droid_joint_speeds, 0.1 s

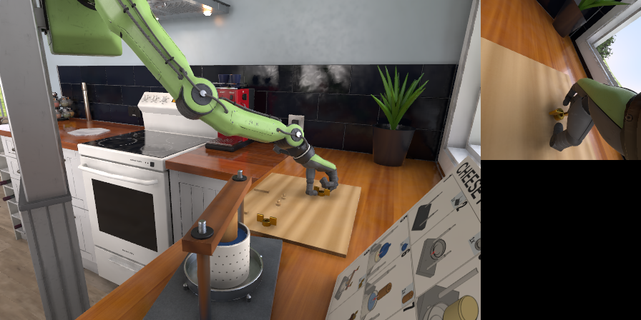R joints 26 21 44 -33 4, 589 -431 13, -1 -28 -96, 98 -21 5, 25, tips 16 19 106, 16 75 107, 6 44 74, -10 40 66. Torso joints 940. Base. Camera -97 -947 373, 56 78 -29, 82 -58 1

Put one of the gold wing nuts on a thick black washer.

[-0.01, 0.00, 0.02, -0.01, 0.01, 0.79, 0.000, 0.044, 0.001, -0.003, -0.055, -0.005, 0.000, 0.000, 0.000, 0.000, 0.000, 0.000, 0.000, 0.000, 0.000, 0.00]
